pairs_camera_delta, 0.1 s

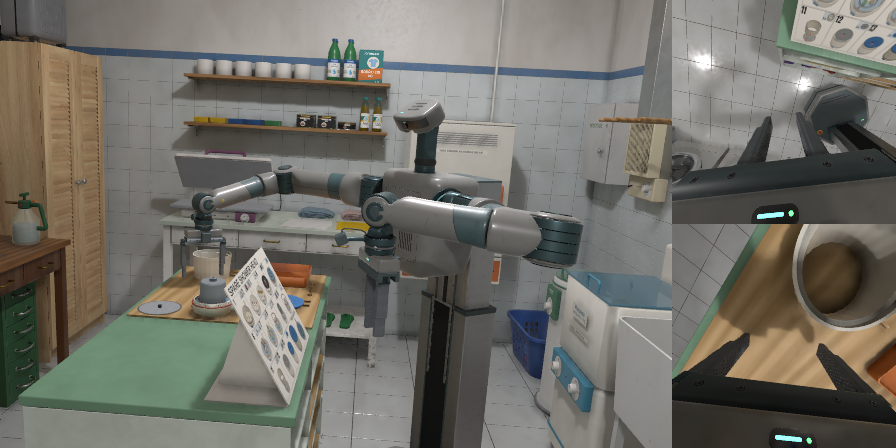R -487 179 2094, -6 98 19, 89 -3 45, 125. L 83 224 1248, -5 98 18, -29 -19 94, 44. Base. Camera 640, 5 -98 -18

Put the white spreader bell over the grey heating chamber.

R: position x=-1 y=+2 z=+4 rotation rx=-0.1 ry=+0.1 rz=-0.1 | L: position x=-1 y=-2 z=+3 rotation rx=-0.2 ry=+0.1 rz=+0.0
